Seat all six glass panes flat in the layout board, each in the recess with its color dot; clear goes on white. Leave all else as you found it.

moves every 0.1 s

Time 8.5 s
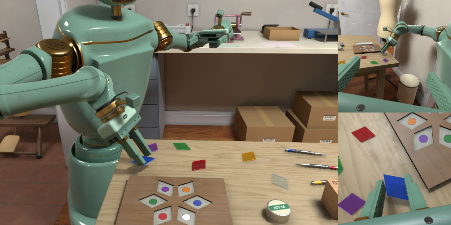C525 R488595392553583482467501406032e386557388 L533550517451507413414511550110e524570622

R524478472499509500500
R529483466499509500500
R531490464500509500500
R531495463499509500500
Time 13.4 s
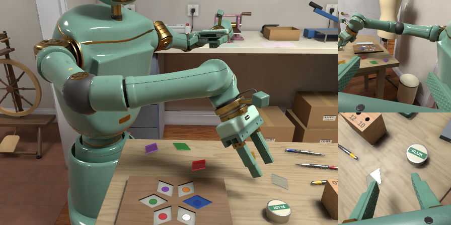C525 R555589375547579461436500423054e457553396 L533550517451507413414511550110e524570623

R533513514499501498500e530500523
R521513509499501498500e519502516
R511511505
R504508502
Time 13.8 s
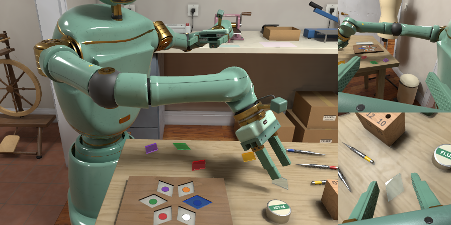C525 R565595379548578459435500424054e466553403 L533550517451507413414511550110e524570623

L499500500
hold
hold
hold
R500499500
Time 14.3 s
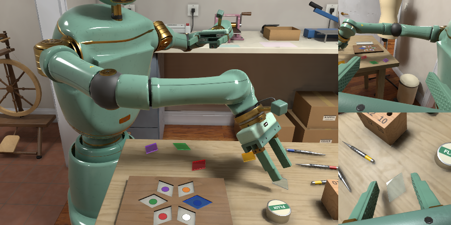C525 R566596379548578459435501424054e467554404 L533550517451507413414511550110e524570623

R501504500500500500492
R502513500
R502516500500500500488
R501512500
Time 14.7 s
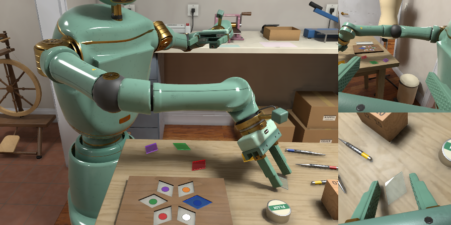C525 R566601379548578460435500424042e468556405 L533550517451507413414511550110e524570623

R500506501
hold
hold
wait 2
R500502501500499500478
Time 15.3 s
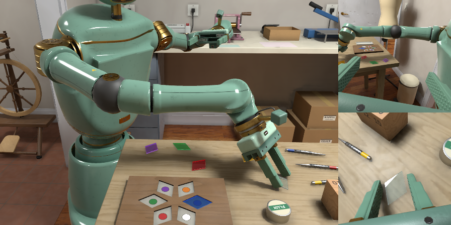C525 R567601379548577459435501424042e468557405 L533550517451507413414511550110e524570623

hold
hold
hold
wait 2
R497494499501499501504
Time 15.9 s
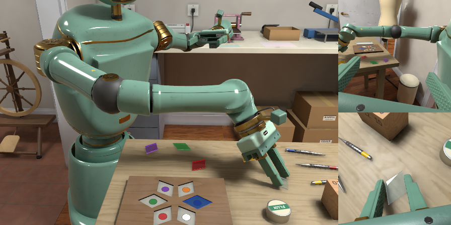C525 R567601379549577459435500424032e467557405 L533550517451507413414511550110e524570623

R493485497
R484475492500498500500
R473473488500497500500
R463477482500496500500
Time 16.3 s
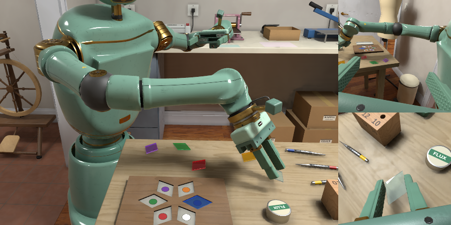C525 R560593376550577461438500422032e460553398 L533550517451507413414511550110e524570623

R457482479500496500500
R453487477500497500500
R451492476500497500500
R450497476501496500500
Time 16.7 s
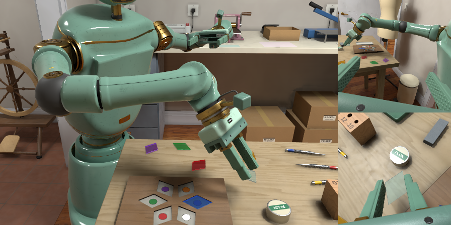C525 R541587366552577463442500419032e440551387 L533550517451507413414511550110e524570623

R450500476501496500500
R451505476500497500500
R453509477500497501500
R459513480500496501500
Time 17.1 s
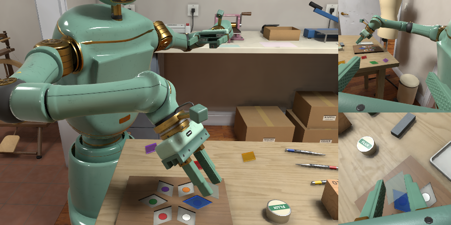C525 R520589356554577466446500416032e419553383 L533550517451507413414511550110e524570623

R467515484500496500500
R478516490
R488513494500499500500
R495507498500499500500
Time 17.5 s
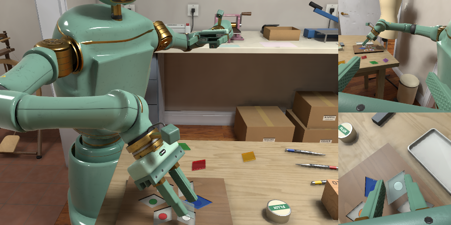C525 R510595351555577468450500414032e409555383 L533550517451507413414511550110e524570623

R497503499
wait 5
R500499501
hold
hold
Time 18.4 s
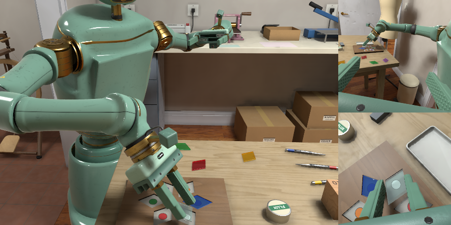C525 R510596351555577469450501413032e408556383 L533550517451507413414511550110e524570623

hold
R502501499
R504504498
R504505498
R501503499
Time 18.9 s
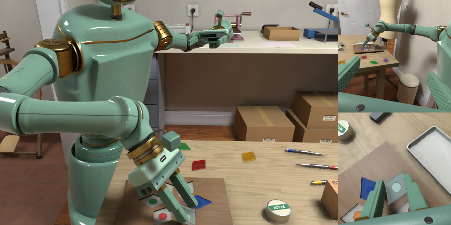C525 R511598350555577469450501413032e410556383 L533550517451507413414511550110e524570623

hold
R499500501
hold
hold
hold
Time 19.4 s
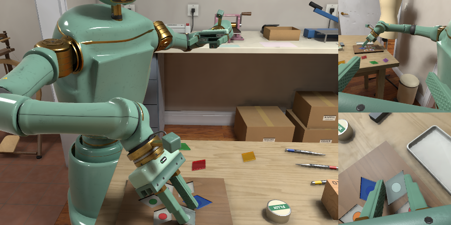C525 R511598350555577468450501413032e409557383 L533550517451507413414511550110e524570623

R500500500500500500510
hold
hold
hold
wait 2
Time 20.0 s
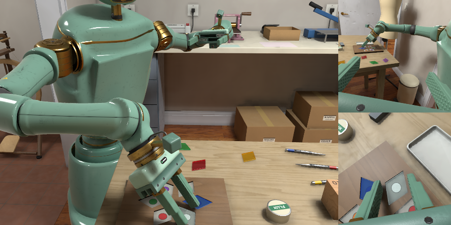C525 R511598350555577469450501413042e410557383 L533550517451507413414511550110e524570623

R498492503500504500500
R497484508501507500503
R494480518501510501500
R490480528501513502500
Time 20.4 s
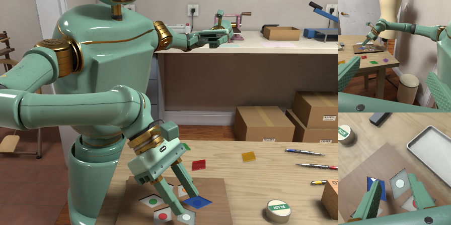C525 R510593354552578464442501418045e409554383 L533550517451507413414511550110e524570623

R488483536502515501500
R486487542502515501504e502487500
R484491545502514502500
R484493547502514502500
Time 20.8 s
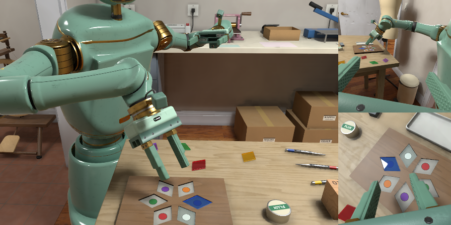C525 R505587368543579457428502431049e409549383 L533550517451507413414511550110e524569623

R485497547502515502500
R485499547502515502503
R484502547503514502500e523484501
R484505547503514502500e529476504
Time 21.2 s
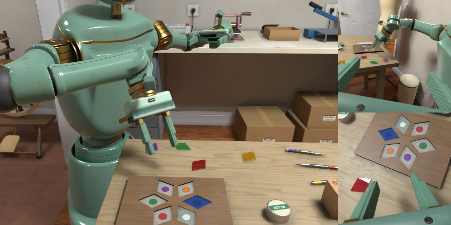C525 R497586391531581450413502450052e417545383 L533550517451507413414511550110e524569623

R484507547502515502500e535471507
R484510546502515502500e538471510
R486513539502514502500e537477512
R488515530502514503500e535486512
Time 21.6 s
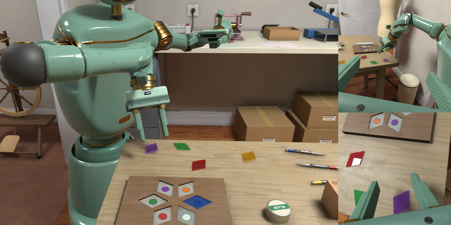C525 R491590409518583447405502470052e432534387 L533550517451507413414511550110e524570623

R491514520502511502500e526493510
R495513512502508501500e516498506
R497507506
R499502502501501501500
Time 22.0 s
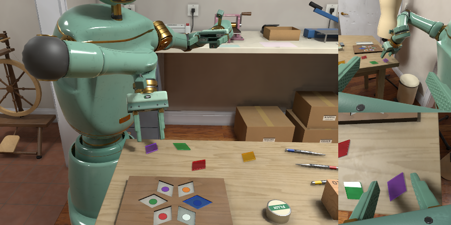C525 R489596415510584447402501482052e440532389 L533550517451507413414511550110e524569623

hold
hold
R500508500500501500494e503500501
R500516499500501500490e505502501
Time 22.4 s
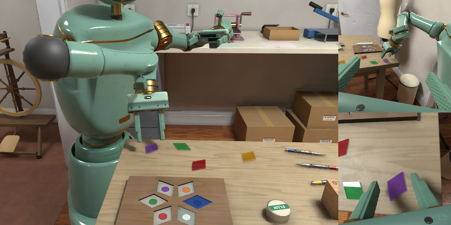C525 R489597415509584447401500483051e440532390 L533550517451507413414511550110e524569623

R501515499e505504501
R500509500
hold
R499501500
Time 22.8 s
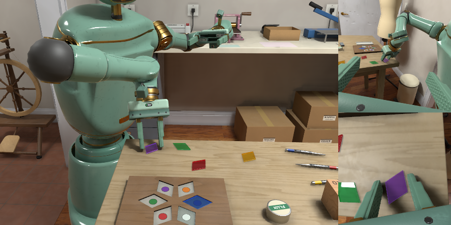C525 R489601415509584447401500483042e442533390 L533550517451507413414511550110e524570623

hold
R500501500500500500478
hold
hold
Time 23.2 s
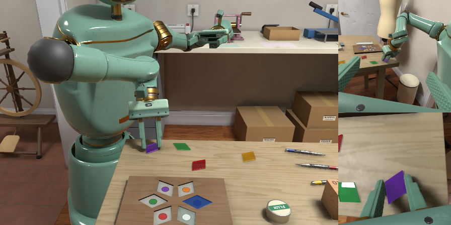C525 R489601415509584447401500483032e442533390 L533550517451507413414511550110e524570623

hold
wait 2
R500494498500496500504
R501487496500492500500
R503480490500488500500
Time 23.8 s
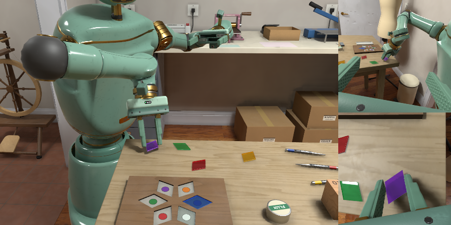C525 R490598414513584448403500475032e439532389 L533550517451507413414511550110e524570623

R504477482500485500500
R505479473500484500500
R507483467500483499500
R508488464500483499500
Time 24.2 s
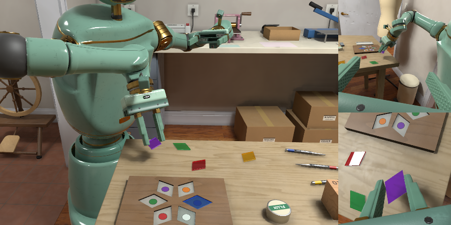C525 R492590401526584453412500452032e423530386 L533550517451507413414511550110e524570623

R509492463499483500500
R509496462499483500500
R508499462500484499500
R508503462500484499500
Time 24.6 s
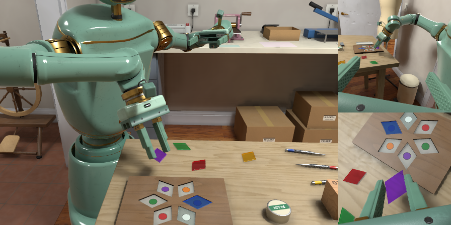C525 R496589385537584461427500432032e409535384 L533550517451507413414511550110e524570623

R508507464500483499500
R507511469500483499500
R505513476500484499500
R503513485500487500500
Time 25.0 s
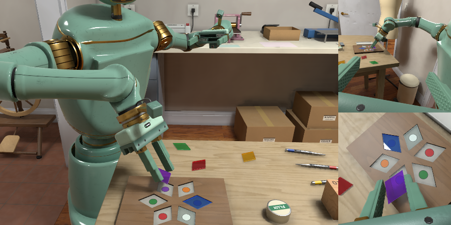C525 R499593372545584471445501416032e402540384 L533550517451507413414511550110e524570623

R501510492499491500500
R501506497
R500503500500499500500
hold
